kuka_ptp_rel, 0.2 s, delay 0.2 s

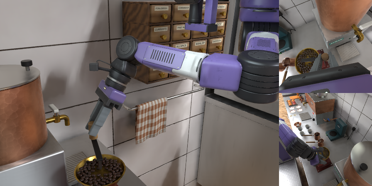R joints -127 85 88 111 -58 -80 115, 451 588 260, 10 50 -86, 98 -18 0, 26. Torso joints 533. Camera -168 859 630, 76 -55 -36, -58 -81 1

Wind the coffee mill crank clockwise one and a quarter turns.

PTP_REL {A1 -4.98, A2 -0.19, A3 0.19, A4 5.77, A5 0.00, A6 -1.69, A7 -2.14}
GRIP(22.7)
